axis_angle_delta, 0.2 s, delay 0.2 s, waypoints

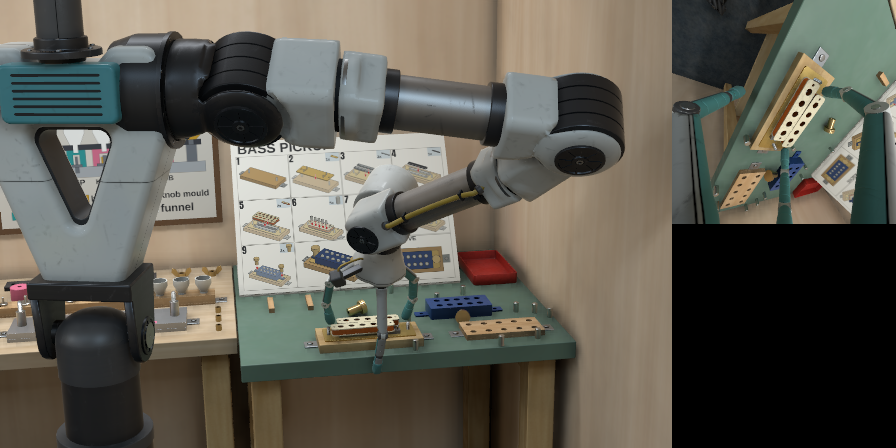R 416 -304 22, 42 14 -89, 87 21 45, 131, tips 0 -72 200, 61 35 199, -63 38 199. Base. Camera -1154 -473 653, 95 13 -27, 13 -99 -3

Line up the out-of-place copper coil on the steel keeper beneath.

position: 0.0 0.0 0.0; gripper: 12.8; thumb: 0.0 0.1 0.0; index: -0.1 0.0 0.0; middle: 0.3 -0.3 0.1
base: 0.0 -0.1 0.0
